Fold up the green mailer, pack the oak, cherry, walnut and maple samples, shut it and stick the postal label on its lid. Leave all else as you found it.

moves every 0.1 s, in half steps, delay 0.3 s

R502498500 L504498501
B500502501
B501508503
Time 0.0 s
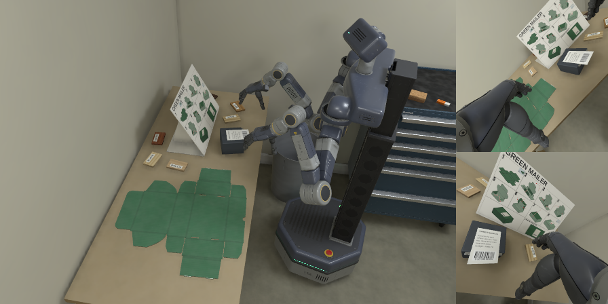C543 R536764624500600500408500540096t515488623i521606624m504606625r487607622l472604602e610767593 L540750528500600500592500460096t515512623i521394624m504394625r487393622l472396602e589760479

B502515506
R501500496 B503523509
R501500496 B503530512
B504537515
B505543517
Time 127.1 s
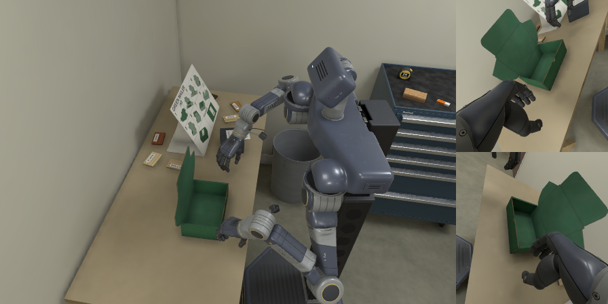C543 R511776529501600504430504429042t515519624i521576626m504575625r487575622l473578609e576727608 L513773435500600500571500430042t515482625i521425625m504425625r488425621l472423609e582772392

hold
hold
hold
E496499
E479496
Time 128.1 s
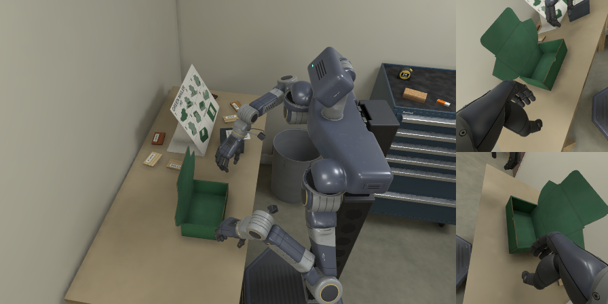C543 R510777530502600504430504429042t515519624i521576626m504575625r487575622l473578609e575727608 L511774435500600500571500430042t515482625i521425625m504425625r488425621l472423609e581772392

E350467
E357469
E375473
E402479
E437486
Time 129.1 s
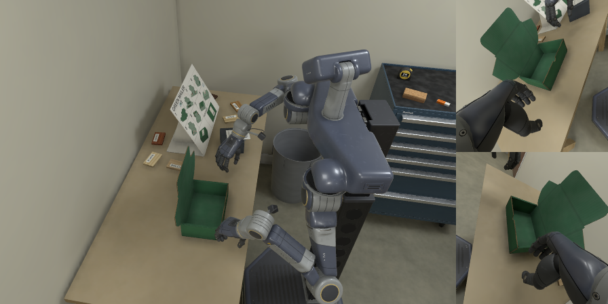C543 R510777530502600504430504429042t515519624i521576626m504575625r487575622l473578609e575727608 L511774435500600500571500430042t515482625i521425625m504425625r488425621l472423609e581772392

hold
R500498508500502500500t500499500m500501500r500502500l500501500
R494492550500508500500t500490500i500509499m500509500r500510500l500509500
R488488594500516500500t500482500i500517499m500518500r500516500l500515499
R485484616499520502500t500475500i500524499m500523500r501518500l500519496
R486484621499520502500t501479499i500520500m500523500r501519499l500517494
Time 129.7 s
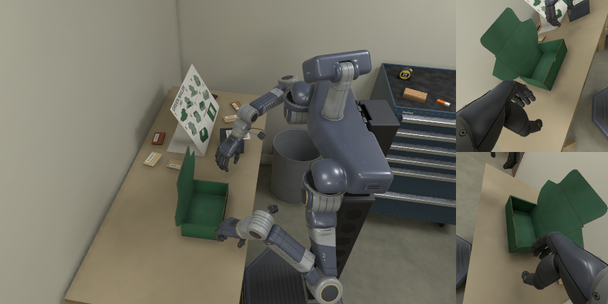C543 R509776531502600504429504430043t515518624i521576626m504576625r487576622l473579609e575727608 L511774435500600500571500430042t515482625i521425625m504425625r488425621l472423609e581772392

R484486620500518500500t501486499
R483486618500518500500i500506499r500509500l499506497e536486491
R483484616500520500500r499506500e523460498
R485484616500520500500t500499500e511422505
R485484618502520501500r500502500e505430505
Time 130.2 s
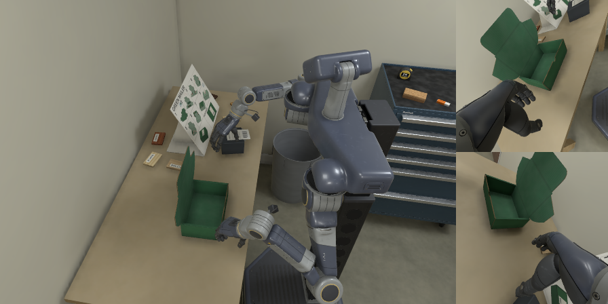C543 R505773563502600503417503444096t515489623i521604625m504606625r488602621l473601604e595722605 L511774435500600500571500430042t515482625i521425625m504425625r488425621l472423609e581772392

R485484618502520501500e495472503
R485484616500520500500e491494504
R485486616500520500500e484498506
R487488619502520501500e479504507
R494490617502520501500e475506507
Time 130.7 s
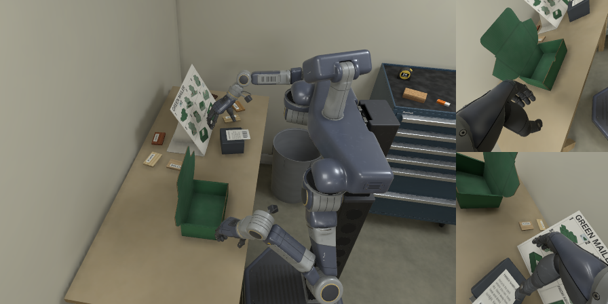C543 R500768596502600502408503460096t515487623i521606624m504606625r488607622l472604602e599710606 L511774435500600500571500430042t515482625i521425625m504425625r488425621l472423609e582772392

R502496611500524500500e484506504
R510504605500528500500e491504502
R516510590501536502500e500498500
R518510576502544501500e507498498
R524512569502550501500e511494497
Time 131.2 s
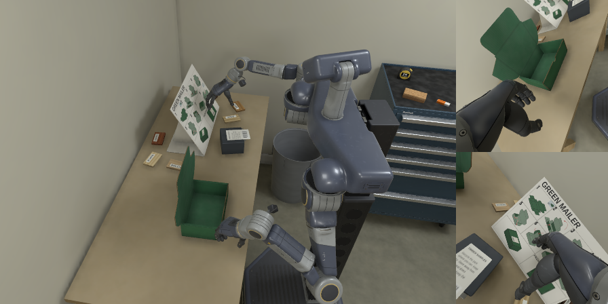C543 R498767628503600501402503480096t515487623i521606624m504606625r488607622l472604602e593711607 L511774435500600500571500430042t515482625i521425625m504425625r488425621l472423609e581772392

R527518566501550502500e511496497
R531522567503548503500e511494497 Le499500498
R533524566502548501500
R533524566502548501500
R533522566502548501500
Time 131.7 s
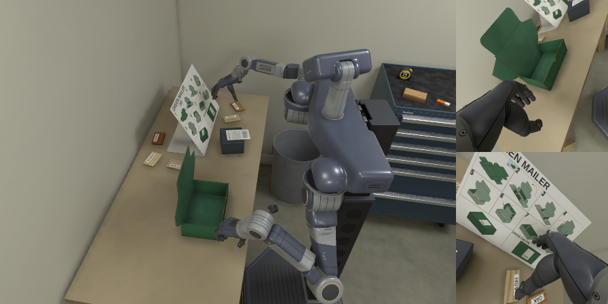C543 R503771649502600500403502523096t515487623i521606624m504606625r488607622l472604602e595710607 L511774435500600500571500430042t515482625i521425625m504425625r488425621l472423609e582771392

R534524564502548501500e491488502
R534522564501548502500e486488504
R533524566501548502500
R533524566502548501500
R534524564502550501500
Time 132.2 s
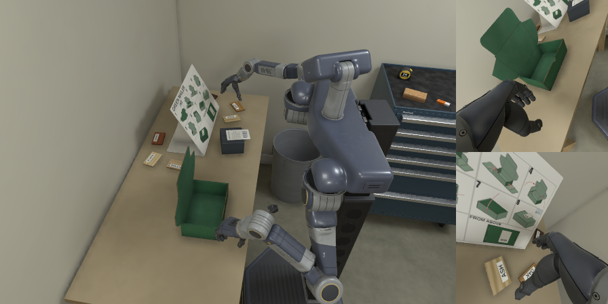C543 R512778668501600500423501564096t515487623i521606624m504606625r488607622l472604602e594709607 L511774435500600500571500430042t515482625i521425625m504425625r488425621l472423609e582771392

R531522559502546501500
R521512537502528501500
hold
hold
hold
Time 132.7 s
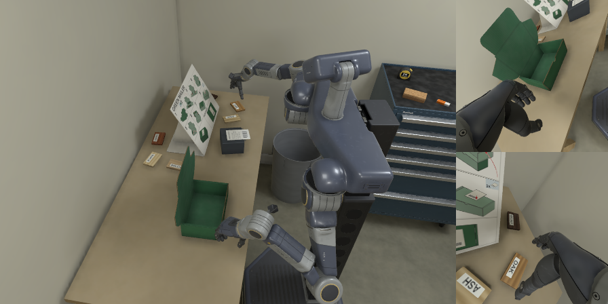C543 R520785685500600500457500590096t515487623i521606624m504606625r488607622l472604602e587710609 L511774435500600500571500430042t515482625i521425625m504425625r488425621l472423609e581772391

hold
hold
L501500498
R499498496
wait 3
R501532496e492512500
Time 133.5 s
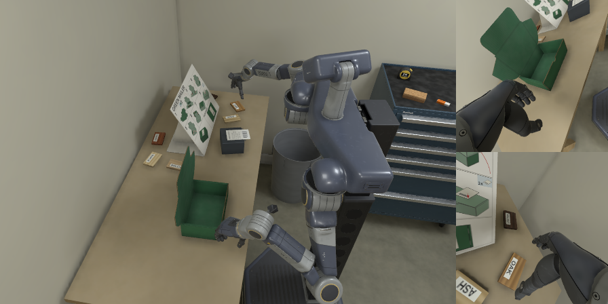C543 R520786685500600500458500591096t515487623i521606624m504606625r488607622l472604602e586710609 L511774435500600500571500430042t515482625i521425625m504425625r488425621l472423609e581772391

R500566492e485532500
R500576492e484544499
R502568494500500500500e484544498
R501556496e482536497
R501544496
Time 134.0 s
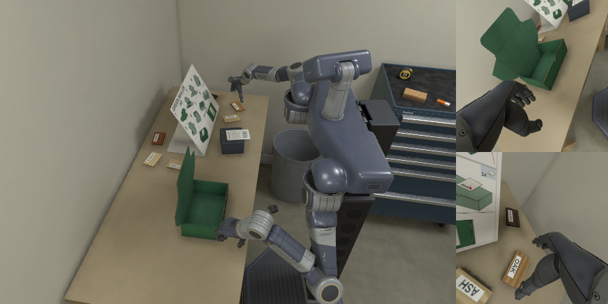C543 R520793684500600500458500591096t515487623i521606624m504606625r488607622l472604602e584713609 L511774435500600500571500430042t515482625i521425625m504425625r488425621l472423609e581771391

R503532497
R502522499
R501510498
hold
hold
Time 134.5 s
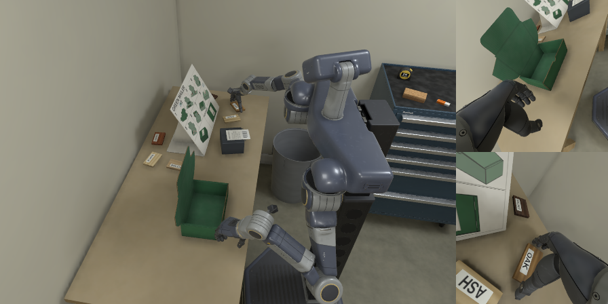C543 R520808684500600500458500591096t515487623i521606624m504606625r488607622l472604602e580723608 L511774435500600500571500430042t515482625i521425625m504425625r488425621l472423609e581772391

Rt500506501i500496501m500495500r500496500l500497502
Rt500514501i500488501m500488500r500488500l501491505
Rt500515501i500487501m500487500
Ri500488500m500487501r500489500l501491504
Rt500500503i500499501m500500501r499500500l500497501
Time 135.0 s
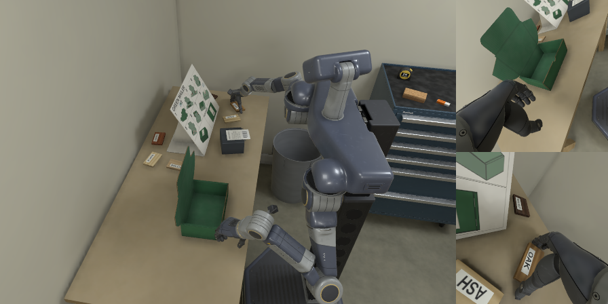C543 R520809684500600501458499591096t515488623i521605625m504606625r488606622l472604603e580724608 L511774435500600500571500430042t515482625i521425625m504425625r488425621l472423609e581772391

Rt500506503i500497502r500499500
R503502497t499511502i500495501m501500500r500499500
Rt499513503i500493501r500499500
Rm500499500r500498500
Ri500493501m500498501
